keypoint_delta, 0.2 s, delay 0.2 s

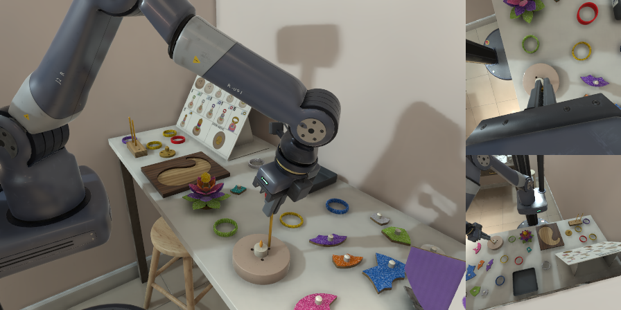R 75 358 498, -21 94 28, 81 1 59, 5. Base. Camera 1286, 0 44 90, 100 0 0

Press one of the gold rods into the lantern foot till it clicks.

R499509500505500503497500498 B500500500
